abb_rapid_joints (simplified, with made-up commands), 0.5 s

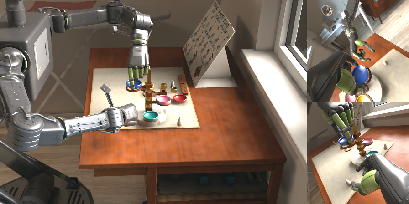R joints 75 64 -91 109 138 -37 -5, 395 -110 82, -46 67 -59, 82 57 0, 19, tips 15 23 124, 15 71 125, 7 43 74, -10 40 66, -21 39 60. L joints 91 27 -79 95 106 -67 -23, 442 -17 166, 0 0 -100, 0 100 0, 34, tips 15 -14 125, 15 -81 126, 6 -45 63, -10 -43 56, -22 -42 51. Torso joints 293. Base. Camera 608 -1557 982, -5 86 -50, 100 7 2
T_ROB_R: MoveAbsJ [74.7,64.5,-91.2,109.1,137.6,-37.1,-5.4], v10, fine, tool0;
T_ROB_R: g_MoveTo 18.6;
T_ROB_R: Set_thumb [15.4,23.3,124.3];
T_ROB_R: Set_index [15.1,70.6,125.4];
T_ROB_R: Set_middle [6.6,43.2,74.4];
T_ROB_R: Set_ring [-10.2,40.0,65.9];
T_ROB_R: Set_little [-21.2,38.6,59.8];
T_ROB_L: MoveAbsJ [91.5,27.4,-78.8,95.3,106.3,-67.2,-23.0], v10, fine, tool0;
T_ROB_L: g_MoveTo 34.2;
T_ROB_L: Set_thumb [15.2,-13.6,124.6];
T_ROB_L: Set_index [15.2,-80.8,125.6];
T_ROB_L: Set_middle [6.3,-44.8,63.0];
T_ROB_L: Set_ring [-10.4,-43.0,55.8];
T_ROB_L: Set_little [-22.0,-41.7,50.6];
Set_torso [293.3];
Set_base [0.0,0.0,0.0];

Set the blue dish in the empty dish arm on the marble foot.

T_ROB_R: MoveAbsJ [74.7,64.4,-91.2,109.0,137.7,-37.1,-5.4], v10, fine, tool0;
T_ROB_R: g_MoveTo 18.7;
T_ROB_R: Set_thumb [15.8,23.1,124.3];
T_ROB_R: Set_index [15.1,70.6,125.2];
T_ROB_R: Set_middle [6.6,43.3,73.8];
T_ROB_R: Set_ring [-10.3,40.0,65.7];
T_ROB_R: Set_little [-20.9,38.6,59.8];
T_ROB_L: MoveAbsJ [90.5,27.6,-79.6,95.7,105.4,-66.1,-23.3], v30, fine, tool0;
T_ROB_L: g_MoveTo 18.7;
T_ROB_L: Set_thumb [15.4,-22.6,123.6];
T_ROB_L: Set_index [15.3,-71.7,124.6];
T_ROB_L: Set_middle [6.3,-44.3,63.6];
T_ROB_L: Set_ring [-10.7,-43.2,55.6];
T_ROB_L: Set_little [-21.5,-41.7,50.5];
Set_base [0.0,0.1,0.0];
